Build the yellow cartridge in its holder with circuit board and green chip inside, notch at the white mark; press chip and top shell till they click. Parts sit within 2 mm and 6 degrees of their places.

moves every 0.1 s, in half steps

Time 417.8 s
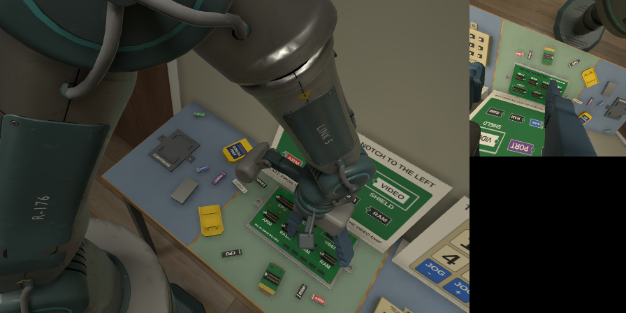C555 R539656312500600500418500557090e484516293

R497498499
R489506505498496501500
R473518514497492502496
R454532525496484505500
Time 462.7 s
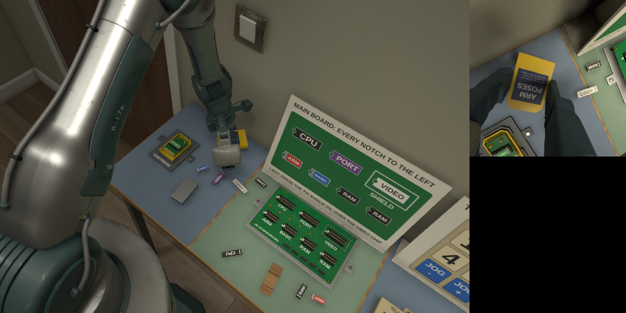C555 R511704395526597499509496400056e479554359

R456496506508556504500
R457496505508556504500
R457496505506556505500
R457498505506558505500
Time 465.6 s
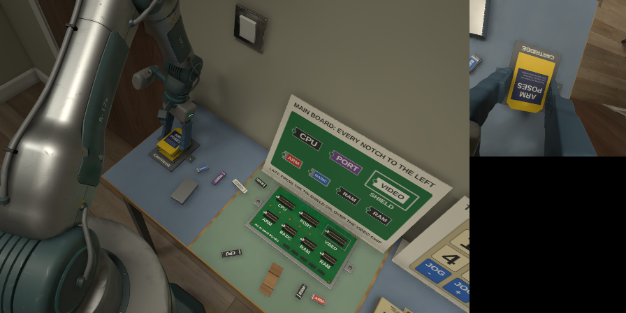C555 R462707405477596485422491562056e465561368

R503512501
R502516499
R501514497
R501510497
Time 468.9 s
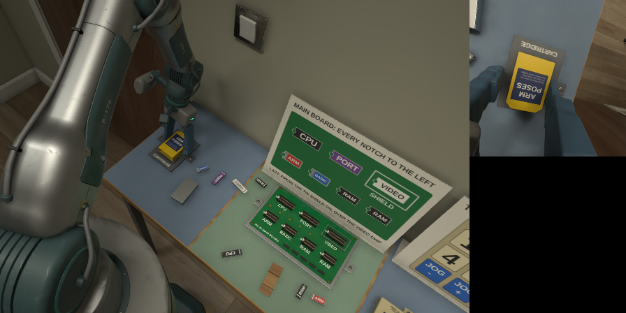C555 R462711405477596486422491562069e466565369

R497484499
R496470501
R496454498504500495500
R499446491509500492504
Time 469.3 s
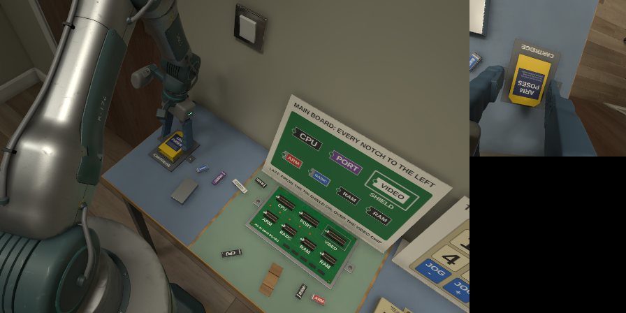C555 R462704406479597488422491562069e464560367

R500450486514500485500
R501464480520500479507
R501474480526500477500
R501478480528500478504
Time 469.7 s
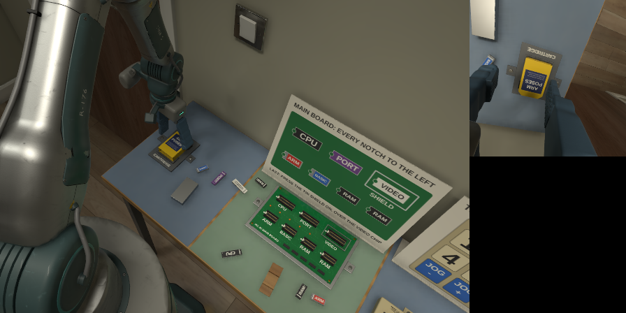C555 R462697402494600504421493561079e459547360

R501480477531500481500
R500480478530500484503
R498480477530500487500
R498482477530500487504
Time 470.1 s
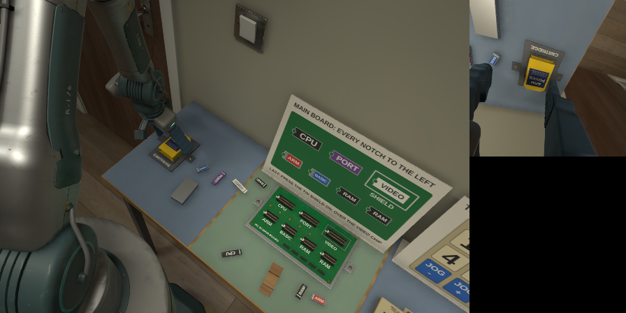C555 R461693398505596527420488558086e454540355

R500482476531500488500
R500480476531500493500
R498480480529502497500
R497484482524502500503
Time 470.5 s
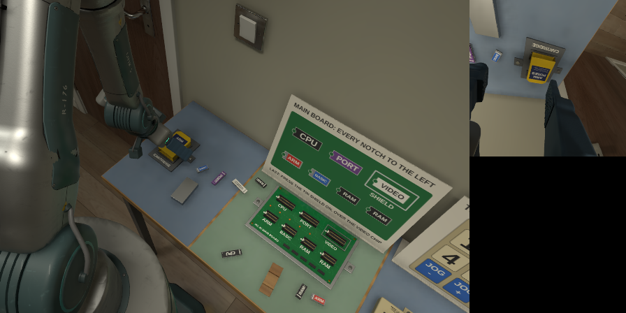C555 R461689393510588547419479556089e453538353

R498488487517502500500
R499490491512502499500
hold
R499498496503500501500
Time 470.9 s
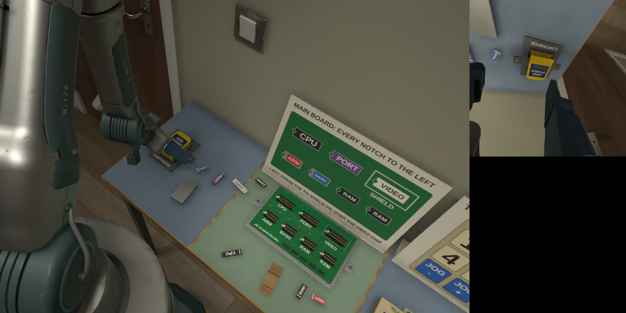C555 R461688392510584553420475555090e453539354

R501498497
hold
hold
hold
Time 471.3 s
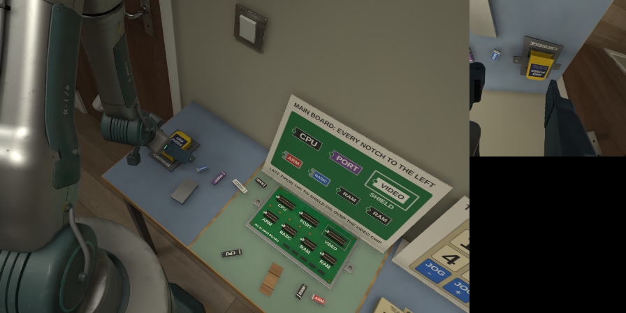C555 R461688392510584554420475554090e454539354

hold
hold
hold
hold
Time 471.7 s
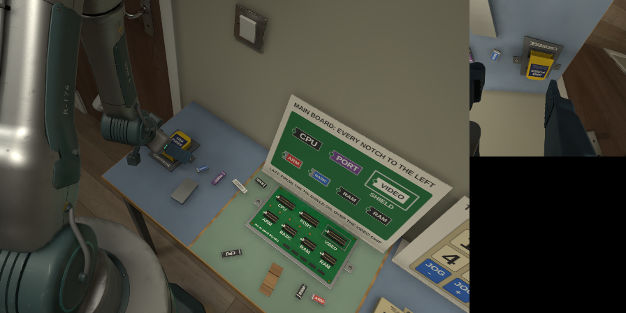C555 R461688392510584554420475554090e454539354

done
